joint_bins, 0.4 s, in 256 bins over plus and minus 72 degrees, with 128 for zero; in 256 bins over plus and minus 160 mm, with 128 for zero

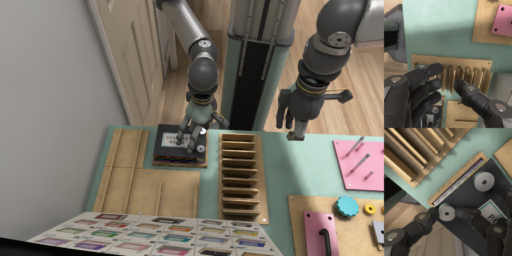R joints -15 14 -35 114 26 -94 40, 308 -113 65, 1 0 -100, 88 -47 0, 19, tips 0 -21 145, 23 78 145, 0 16 146, -23 78 145. L joints 88 30 -112 127 -72 -16 17, 353 119 217, 1 0 -100, 98 20 1, 15, tips 0 17 145, 23 -16 147, 0 -15 147, -23 -16 147. Torso joints 913. Base. Camera 793 0 783, -55 -17 -82, -26 96 -2

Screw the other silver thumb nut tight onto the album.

135 132 116 126 161 127 192 10 128 128 128 128 128 128 128 128 128 128 128 128 128 128 128 128 128 128 128 30 128 128 128 128 128 128 128 128 128 128 128 128 128 128 128 128
